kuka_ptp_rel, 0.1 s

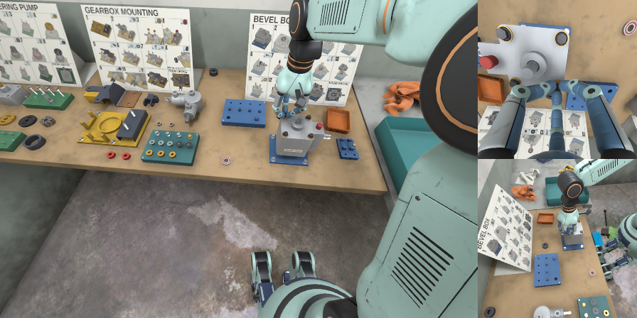R joints -8 13 90 -2 67 -50, 477 64 145, 0 0 -100, 52 85 0, 7, tips 0 -11 146, 10 6 146, -10 5 146. Torso joints 175. Camera 48 209 560, 53 0 -85, 0 -100 0

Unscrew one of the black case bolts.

PTP_REL {A1 0.09, A2 0.02, A3 -0.03, A4 0.22, A5 0.00, A6 -13.12}
GRIP(0.0)
